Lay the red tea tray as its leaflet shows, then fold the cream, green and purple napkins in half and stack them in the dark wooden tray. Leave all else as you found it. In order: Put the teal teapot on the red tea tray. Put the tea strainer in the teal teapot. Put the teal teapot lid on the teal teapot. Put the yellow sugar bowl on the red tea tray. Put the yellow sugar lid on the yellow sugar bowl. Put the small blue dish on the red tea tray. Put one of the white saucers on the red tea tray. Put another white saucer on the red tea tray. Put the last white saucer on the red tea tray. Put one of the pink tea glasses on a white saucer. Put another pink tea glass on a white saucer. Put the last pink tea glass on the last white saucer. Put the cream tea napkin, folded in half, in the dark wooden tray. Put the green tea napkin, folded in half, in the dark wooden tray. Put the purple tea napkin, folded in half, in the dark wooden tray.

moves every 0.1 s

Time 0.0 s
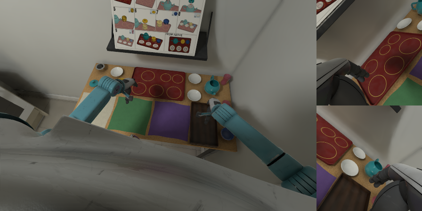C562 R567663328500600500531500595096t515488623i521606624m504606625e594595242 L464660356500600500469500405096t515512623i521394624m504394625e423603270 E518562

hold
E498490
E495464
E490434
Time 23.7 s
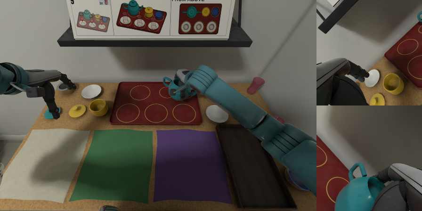C552 R526611363497598520487480597096t515489623i521605625m504601626e585583283 L428581320500600500499500400096t515512623i521394624m504394625e396587261 E500552

R466499507501487500500
R466499507500487500500
R466499507500487501500
R466499508500487501500
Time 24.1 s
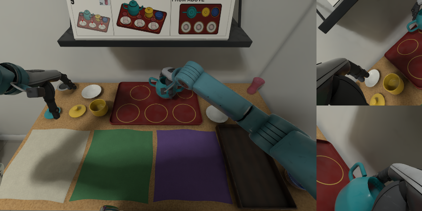C552 R509611366492598519466479592096t515489623i521605625m504601626e577580288 L428581320500600500499500400096t515512623i521394624m504394625e396587261 E500552

R466499507500487500500
R467498507501488500500t502522504i498489503m500498500
R468499507501488500500
R471500506500489500500
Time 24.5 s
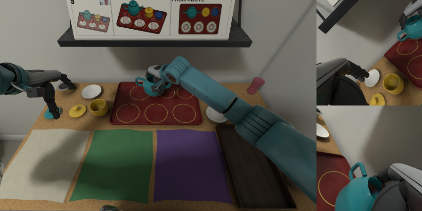C552 R496611369490598518451479585096t515489623i521604625m504601626e566576293 L428581320500600500499500400096t515512623i521394624m504394625e396587261 E500552

R473499506500490501500
R476501506500491501500
R479503505500492500500
R483504504500494500500
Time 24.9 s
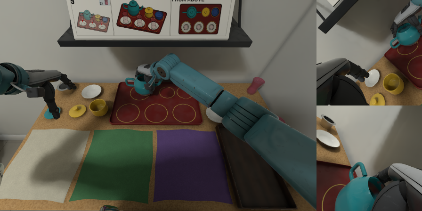C552 R484613372487598515438480576096t516489623i520604625m504601626e556571295 L428581320500600500499500400096t515512623i521394624m504394625e396587261 E500552

R486504503500495501500e486490504
R489504503501496501500e489490505
R492502503501497500500e491491503
R495501501e494495502
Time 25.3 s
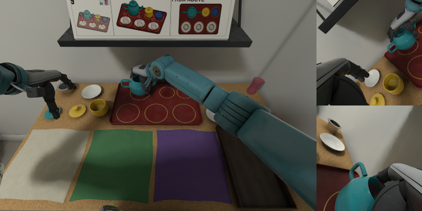C552 R479615373485598515434479572096t516489623i520604625m504601626e551568297 L428581320500600500499500400096t515512623i521394624m504394625e396587261 E500552

Rt500522504i500490503
hold
hold
hold
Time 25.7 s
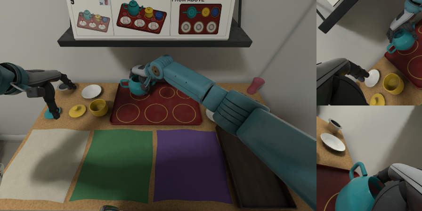C552 R478615374485598515433479571096t515490624i521605625m504601626e550567297 L428581320500600500499500400096t515512623i521394624m504394625e396587261 E500552

R500501500
R500503500e500498501
R500504500t500521504m501496501e500497502
R500504500e500497502
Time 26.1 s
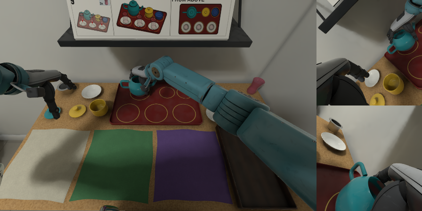C552 R478616374485598515433479571096t515490624i521605624m504602626e550567297 L428581320500600500499500400096t515512623i521394624m504394625e396587261 E500552

R500504499e500498501
R500503499e500498501
R500503500e500498501
R500504500e499499501
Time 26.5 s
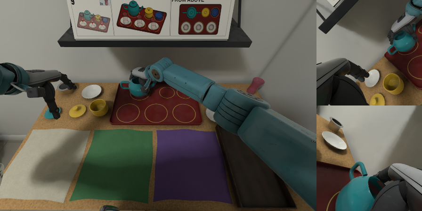C552 R478618374485598515433479571096t515490624i521605624m505602626e550566298 L428581320500600500499500400096t515512623i521394624m504394625e396587262 E500552

R500499500e500501499
Re500501499
hold
hold
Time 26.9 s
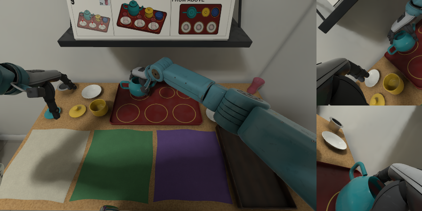C552 R478618373485598515433479571096t515490624i521606624m505602626e550566297 L428581320500600500499500400096t515512623i521394624m504394625e396587261 E500552

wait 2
R501500500t500511502i500494502m500497500
Rt500501500i500499500m500499500
Rt500499500i500501500m500501500
R500500499t500499500i500501499m500502500
Rt500499500i500503499m500503500
Rt500499500i500504498m500504499
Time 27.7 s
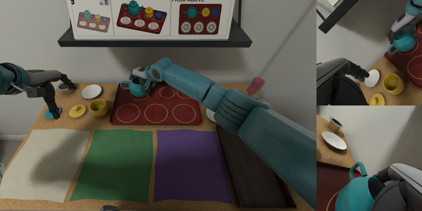C552 R478618373485598515433479571096t514486622i521607624m505604626e551566297 L428581320500600500499500400096t515512623i521394624m504394625e396587261 E500552

Rt501493496i500509494m500509496
Rt501486491i500511491m500514491
Rt500484490i500518486m500516489
Rt498489493i500511492
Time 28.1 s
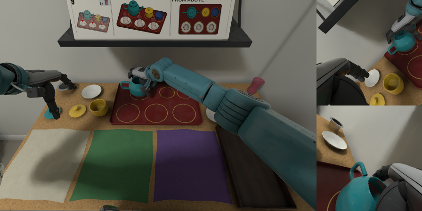C552 R478618373485598515433479571096t515474615i521619615m505618618e551566297 L428581320500600500499500400096t515512623i521394624m504394625e396587261 E500552

Rt500495496i500505497
Ri500499501m500503498
hold
hold
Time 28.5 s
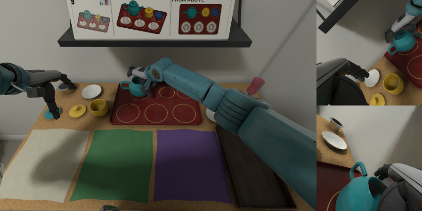C552 R478618373485598515433479571096t515469612i521624612m505624613e551566297 L428581320500600500499500400096t515512623i521394624m504394625e396587261 E500552

R501495499502500502500 L495502505501499500500e492495495
R502489498504501504500 L489504511502498500500t500499500e485491491
R504484495505502505500 L485506515502497500500i500501500m500501500e483489489
R505481492507503506500 L483508518502497500500i500502501m500502500e484489489
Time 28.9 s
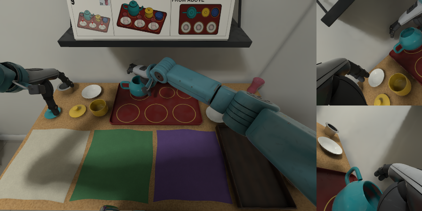C552 R479612372480596522436471571096t515469612i521624612m504625613e557568297 L423583325500600502503502400096t515511623i521395625m504394625e391584258 E500552

R509480485509505507500 L481509520503497500500i500501500e489494491
R513481478509507508500 L479510522504496501500t500499500i500501500
R520481474509508508500 L477510524504496501500m500501500
R527482474508509506500 L475510525504496500500t500499501i500501501m500502500
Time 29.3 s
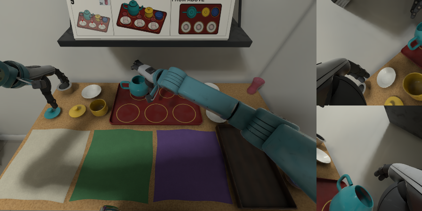C552 R484604364473590535446456572096t515469612i521624612m505625613e571578291 L415586334499600506507506400096t515510623i521397625m504396625e388582256 E500552

R535488481503509503500 L475510526505496500500
R541494489499509500500 L476511526505495501500t500498501
R545498493497508498500 L476512526504495501500m500501500
R545499494496508497500e531495490 L476511525504496501500i500501500
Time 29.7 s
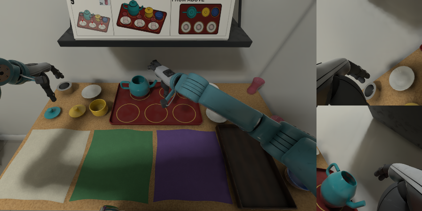C552 R504600358478589540458454578096t515469612i521624612m504625613e585583283 L403592347498599512515513402096t515508624i521398625m504398625e388583256 E500552

R544498494495508497500 L476511526504496501500i500501500m500501500
R544498494496507498500 L476512526503495501500i500501500
R545499494496507498500 L479514527501495500500t500495501i500503501m500502500
R545499494496508498500 L483514527499495499500t500498500i500501500
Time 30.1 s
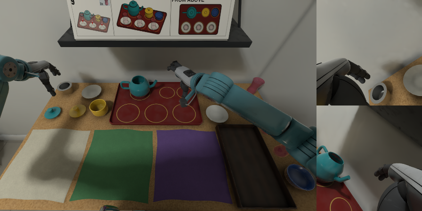C552 R523600355485592537466460585096t515469612i521624612m505625613e598580278 L393598358497599514521515403091t516506625i521400626m504399625e390583261 E500552

R543500496495508498500 L486515526497495499500t500497501i500503501
R540503498494508498500e522489490 L487514524497495500500t500501499i500500499m500501500
R537504500495508498500e518489492 L488513522497496500500
R533504500495508498500 L490512520497496499500
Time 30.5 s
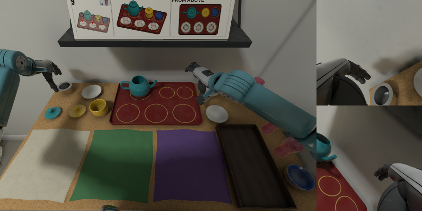C552 R539601354490594532474467591096t515469612i521624612m504625613e608576273 L388603367497600510527510404089t516505625i521401625m504400625e395580270 E500552

R529505500495507499500 L491511518498496499500
R526504501496506499500 L492509516498497500500m500501500
R522504501496505499500 L492508514498497500500
R517503500497504499500 L494506511
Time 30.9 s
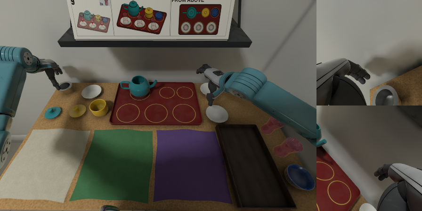C552 R551603354495596526483474595096t515469612i521624612m504625613e612574270 L384608374498600505533505406090t516506624i521400625m504401625e399576278 E500552

R510502500 L497504506500499500500
L499501502
hold
L500500500500500500500
L500501500t499499500i500501500
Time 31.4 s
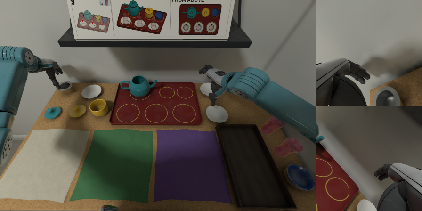C552 R553603354495597525484474595096t515469612i521624612m505625613e613573270 L384608376498600505533506406090t516506624i521400625m504401625e400575279 E500552

L500504500
L500508501m500501500
L500511501
L500513501t500499500i500501500m500501500
